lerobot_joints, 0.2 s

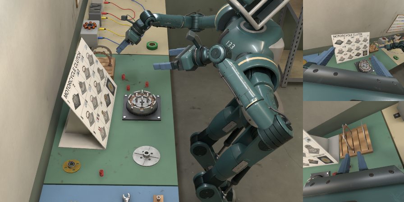R joints 37 51 -30 104 -128 68 35, 575 -291 123, 65 19 -73, 3 -97 -22, 22. L joints 16 95 28 140 -88 55 31, 383 224 415, 82 -42 -38, -49 -87 -8, 110. Torso joints 377. Base. Camera 465 1459 1236, -3 -77 -63, -100 1 3
{"right_j1.pos": 37.4, "right_j2.pos": 51.3, "right_j3.pos": -29.6, "right_j4.pos": 104.3, "right_j5.pos": -128.2, "right_j6.pos": 68.2, "right_j7.pos": 34.9, "right_grip.pos": 20, "left_j1.pos": 15.6, "left_j2.pos": 94.5, "left_j3.pos": 28.2, "left_j4.pos": 140.4, "left_j5.pos": -87.7, "left_j6.pos": 54.5, "left_j7.pos": 31.5, "left_grip.pos": 100, "t1.pos": 376.5, "forward.pos": 0.0, "left.pos": 0.0, "turn_left.pos": 0.0}

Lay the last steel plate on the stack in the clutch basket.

{"right_j1.pos": 40.7, "right_j2.pos": 51.3, "right_j3.pos": -32.1, "right_j4.pos": 101.9, "right_j5.pos": -134.6, "right_j6.pos": 69.4, "right_j7.pos": 32.5, "right_grip.pos": 20, "left_j1.pos": 15.6, "left_j2.pos": 94.5, "left_j3.pos": 28.2, "left_j4.pos": 140.4, "left_j5.pos": -87.7, "left_j6.pos": 54.5, "left_j7.pos": 31.4, "left_grip.pos": 100, "t1.pos": 376.5, "forward.pos": -0.1, "left.pos": 0.0, "turn_left.pos": 0.0}
